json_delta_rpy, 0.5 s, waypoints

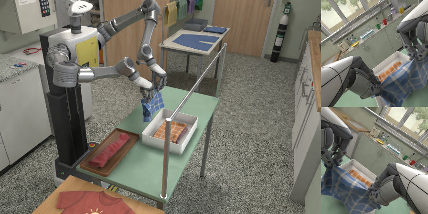R 615 -135 1075, 3 9 -100, 99 10 4, 0, tips 17 40 135, 26 52 135, 7 52 135, -12 52 132. L 616 13 1077, 3 -8 -100, -99 10 -4, 0, tips 17 -40 135, 25 -54 136, 6 -54 136, -11 -52 131. Base. Camera 1196 -1380 1847, -32 80 -51, 92 39 4

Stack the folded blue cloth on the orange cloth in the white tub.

{"right": {"position": {"x": -49.6, "y": -7.7, "z": -63.1}, "thumb": {"thumb_x": 3.8, "thumb_y": 30.0, "thumb_z": -13.0}, "index": {"index_x": -5.6, "index_y": -15.8, "index_z": -7.4}, "middle": {"middle_x": -1.1, "middle_y": -8.0, "middle_z": -4.4}, "ring": {"ring_x": 0.0, "ring_y": 0.8, "ring_z": 0.0}}, "left": {"position": {"x": -50.3, "y": -6.1, "z": -64.3}, "thumb": {"thumb_x": 4.0, "thumb_y": -30.7, "thumb_z": -13.1}, "index": {"index_x": -5.0, "index_y": 17.2, "index_z": -8.0}, "middle": {"middle_x": 0.3, "middle_y": 11.2, "middle_z": -6.3}, "ring": {"ring_x": 0.0, "ring_y": -0.1, "ring_z": -0.1}}, "base": {"forward": 0.0, "left": 0.1, "turn_left": 0.0}}
